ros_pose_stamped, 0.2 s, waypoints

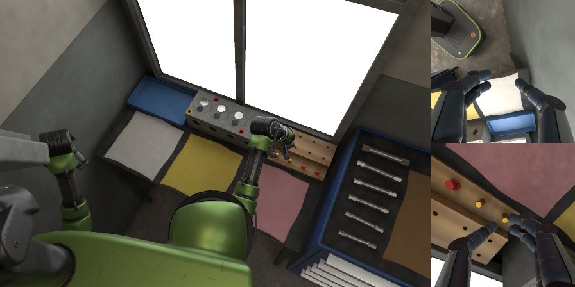R 494 -454 67, 0 1 -100, -16 99 1, 18, tips 0 -18 145, 12 17 147, -12 17 147. L 468 268 214, 0 0 -100, 76 64 0, 40, tips 0 29 146, 12 -28 147, -12 -28 147. Base. Camera -28 -263 1247, 44 4 -90, -6 -100 -7
right_pose: {position: {x: 0.4938, y: -0.4545, z: 0.0666}, orientation: {x: -0.080, y: 0.997, z: 0.006, w: 0.000}}
right_gripper: {position: 0.0180}
right_thumb: {thumb_x: 0.0000, thumb_y: -0.0183, thumb_z: 0.1454}
right_index: {index_x: 0.0115, index_y: 0.0169, index_z: 0.1468}
right_middle: {middle_x: -0.0115, middle_y: 0.0167, middle_z: 0.1466}
left_pose: {position: {x: 0.4684, y: 0.2684, z: 0.2140}, orientation: {x: 0.421, y: 0.907, z: 0.000, w: 0.000}}
left_gripper: {position: 0.0400}
left_thumb: {thumb_x: 0.0000, thumb_y: 0.0291, thumb_z: 0.1456}
left_index: {index_x: 0.0115, index_y: -0.0280, index_z: 0.1466}
left_middle: {middle_x: -0.0115, middle_y: -0.0280, middle_z: 0.1466}
base: {forward: 0.0000, left: 0.0000, turn_left: 0.000}

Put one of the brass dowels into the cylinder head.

right_pose: {position: {x: 0.4928, y: -0.4541, z: 0.0597}, orientation: {x: -0.046, y: 0.999, z: 0.006, w: 0.000}}
right_gripper: {position: 0.0177}
right_thumb: {thumb_x: 0.0000, thumb_y: -0.0184, thumb_z: 0.1459}
right_index: {index_x: 0.0115, index_y: 0.0165, index_z: 0.1469}
right_middle: {middle_x: -0.0115, middle_y: 0.0166, middle_z: 0.1466}
left_pose: {position: {x: 0.4681, y: 0.2682, z: 0.2135}, orientation: {x: 0.422, y: 0.907, z: 0.002, w: 0.000}}
left_gripper: {position: 0.0398}
left_thumb: {thumb_x: 0.0000, thumb_y: 0.0289, thumb_z: 0.1459}
left_index: {index_x: 0.0115, index_y: -0.0278, index_z: 0.1469}
left_middle: {middle_x: -0.0115, middle_y: -0.0278, middle_z: 0.1469}
base: {forward: 0.0001, left: 0.0003, turn_left: 0.001}
